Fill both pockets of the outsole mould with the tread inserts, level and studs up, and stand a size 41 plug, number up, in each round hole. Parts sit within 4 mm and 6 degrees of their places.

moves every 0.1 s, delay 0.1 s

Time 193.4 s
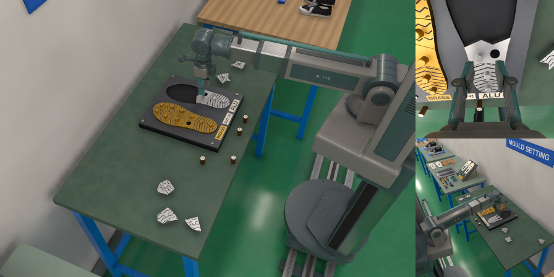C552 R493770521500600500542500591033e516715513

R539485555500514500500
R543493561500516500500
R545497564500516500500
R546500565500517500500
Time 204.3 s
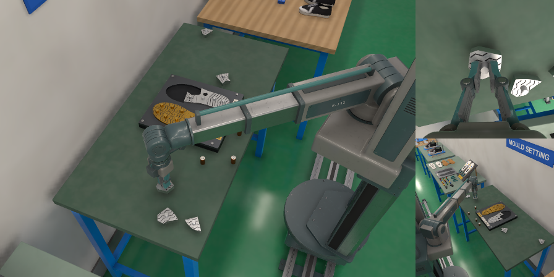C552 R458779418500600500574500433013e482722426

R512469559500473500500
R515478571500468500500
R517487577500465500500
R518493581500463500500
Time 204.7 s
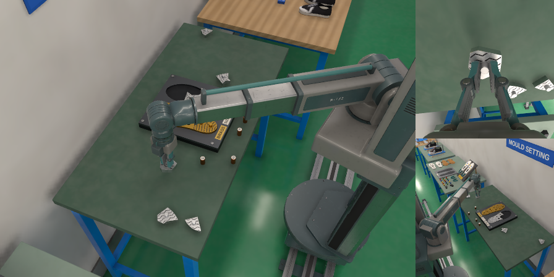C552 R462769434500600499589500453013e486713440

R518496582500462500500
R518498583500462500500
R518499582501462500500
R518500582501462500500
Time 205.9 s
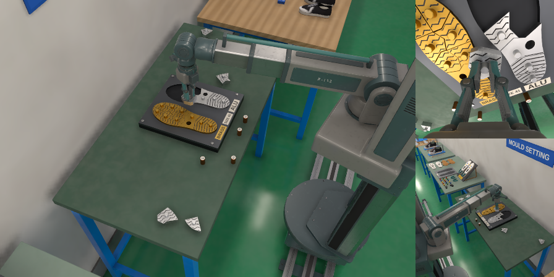C552 R478767511500600499574500568013e503712506

R511512550501476500500
R507509532501485500500
hold
hold
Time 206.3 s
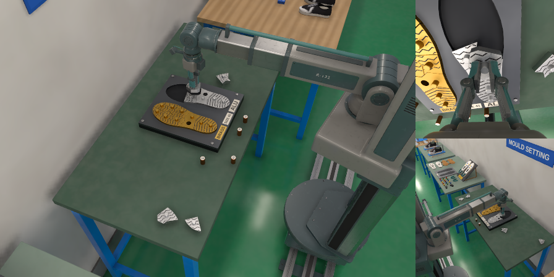C552 R482771529500600500552500586013e506715521

R500500501500499500500
R500500500
hold
R500501500
R500507500500499500500
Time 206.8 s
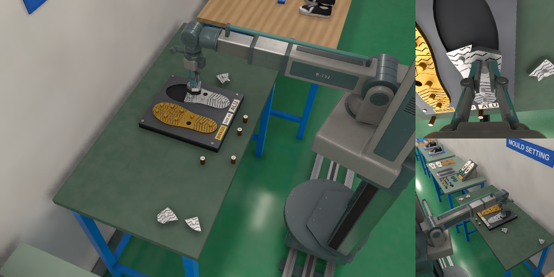C552 R483771531500600500549500587013e506715522

R499514500
R499518500
R500518500
R500518500
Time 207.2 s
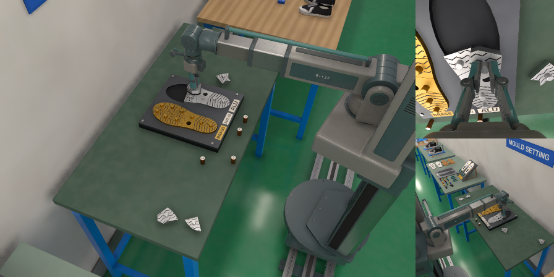C552 R483775531501600500549500587013e506718522

R500517500
R500513500
hold
hold
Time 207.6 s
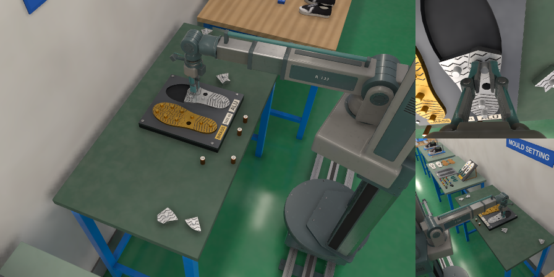C552 R483780531501600500549500587013e506723522

hold
R500501500500500500511
hold
hold
hold
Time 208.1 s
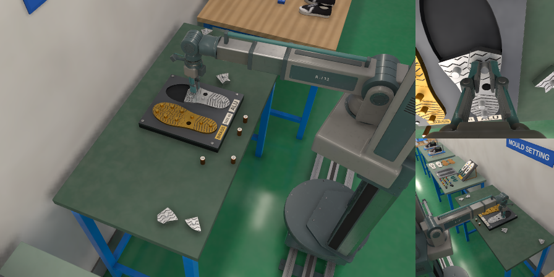C552 R483781531501600500549500587017e506723522

hold
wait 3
R500487500
R502474501500500500509
R509463507
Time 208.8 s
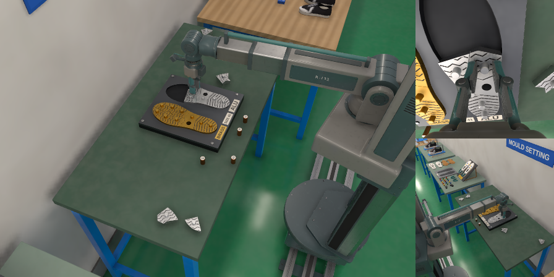C552 R483780531500600500549500587024e506723522

R520462516500501500500
R537475529500502500500
R551490541500503500500
R561506548500504500500
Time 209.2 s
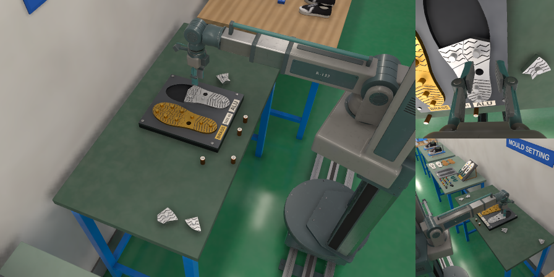C552 R488769535500600500549500587033e511713525

R563517550500504500500
R555524543500504500500
R543528534
R527530521
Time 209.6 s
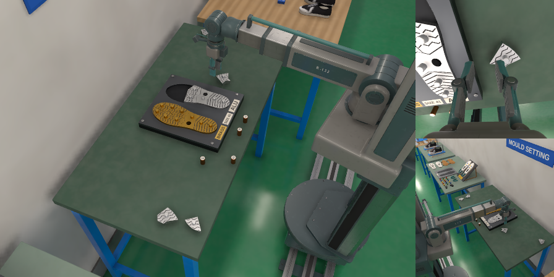C552 R506773549500600500553500585033e528716537

R514531511
R506527504
R502521501
R501514501
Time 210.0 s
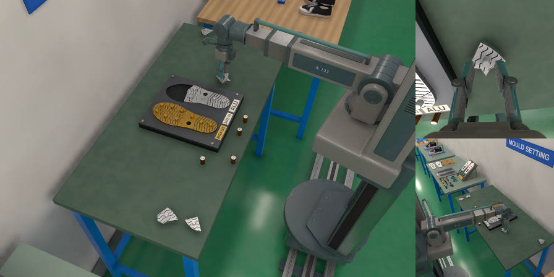C552 R513782555500600500554500584033e534724541

R500507500
hold
hold
hold
